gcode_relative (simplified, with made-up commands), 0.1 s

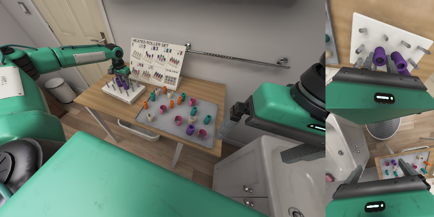R 269 -104 347, 0 1 -100, 0 100 1, 110. L 592 506 88, 0 0 -100, 0 100 0, 37. Camera 125 30 559, 59 24 -77, 38 -92 0

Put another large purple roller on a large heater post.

T2 G91 G1 X0.2 Y0.2 Z-1.0 A0.0 B0.0 C0.0 S48.1
